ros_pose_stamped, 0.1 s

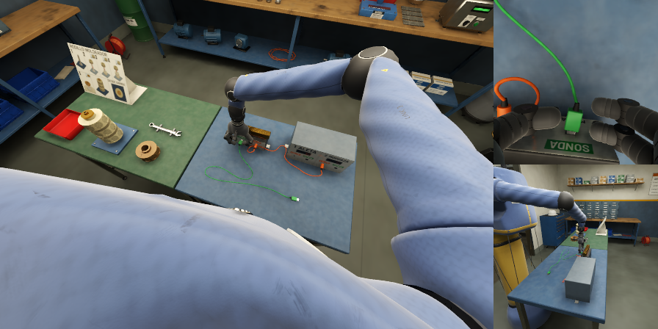R 580 314 59, -1 -1 -100, -18 98 -1, 32, tips 0 -28 159, 15 27 160, -15 27 160. Base. Camera 114 28 864, 40 20 -89, 45 -89 0
pose: {position: {x: 0.5804, y: 0.3136, z: 0.0593}, orientation: {x: 0.091, y: -0.996, z: 0.004, w: 0.005}}
gripper: {position: 0.0323}
thumb: {thumb_x: 0.0000, thumb_y: -0.0280, thumb_z: 0.1586}
index: {index_x: 0.0152, index_y: 0.0266, index_z: 0.1599}
middle: {middle_x: -0.0152, middle_y: 0.0270, middle_z: 0.1603}
base: {forward: 0.0000, left: 0.0000, turn_left: 0.000}

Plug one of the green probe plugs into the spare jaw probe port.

pose: {position: {x: 0.5801, y: 0.3143, z: 0.0461}, orientation: {x: 0.091, y: -0.996, z: -0.002, w: 0.003}}
gripper: {position: 0.0326}
thumb: {thumb_x: 0.0000, thumb_y: -0.0281, thumb_z: 0.1585}
index: {index_x: 0.0152, index_y: 0.0271, index_z: 0.1600}
base: {forward: 0.0001, left: 0.0000, turn_left: 0.000}
